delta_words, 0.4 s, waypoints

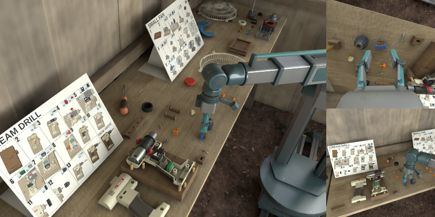R 203 844 849, 0 100 0, -22 0 -98, 50. Base. Camera 920, 3 67 74, 100 -5 0

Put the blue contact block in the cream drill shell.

R left 2 down 44 tipaway 0 B500500500
